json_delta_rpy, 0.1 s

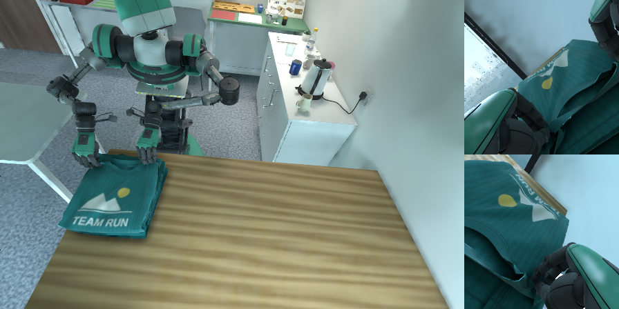R 597 -134 90, 4 -1 -100, 100 6 4, 0, tips 15 48 121, 25 54 125, 4 56 125, -13 51 122, -28 53 109. L 569 55 97, 30 -3 -95, -95 8 -30, 0, tips 16 -45 122, 17 -59 126, 3 -54 124, -13 -51 122, -28 -53 109. Base. Camera 1122 358 829, -64 7 -76, -1 99 10

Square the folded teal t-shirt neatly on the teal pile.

{"right": {"position": {"x": -0.6, "y": 0.2, "z": 1.6}, "rotation": {"roll": 0.1, "pitch": -0.8, "yaw": 0.0}}, "left": {"position": {"x": 0.3, "y": 0.1, "z": 1.9}, "rotation": {"roll": 0.2, "pitch": -0.3, "yaw": 0.0}}}
